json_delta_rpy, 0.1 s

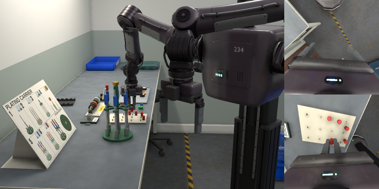R 32 -647 78, 0 0 -100, -84 54 0, 13. L 506 76 315, 0 0 -100, 0 100 0, 110. Base. Camera 1198 642 659, -67 -69 -28, -72 70 -1

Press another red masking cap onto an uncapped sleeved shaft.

{"right": {"position": {"x": 9.6, "y": 5.1, "z": 20.7}, "rotation": {"roll": -0.1, "pitch": 0.1, "yaw": 1.4}, "grip": 0.00}}
